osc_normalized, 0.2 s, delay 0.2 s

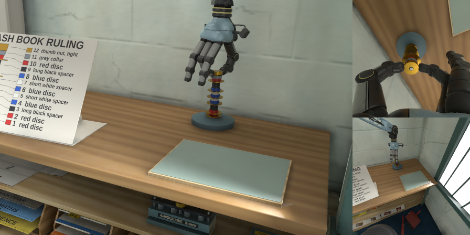R 852 -311 167, 0 0 -100, -99 15 0, 30, tips 0 -28 158, 30 95 176, 0 26 160, -30 95 176. Base. Camera -73 -927 385, 73 61 -32, 65 -76 5

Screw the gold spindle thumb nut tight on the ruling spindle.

[0.001, -0.004, 0.000, -0.004, -0.005, 0.260, 0.58, 0.000, -0.007, 0.003, 0.000, 0.000, 0.000, 0.000, 0.013, 0.003, 0.000, 0.000, 0.000, 0.000, 0.000, 0.000]
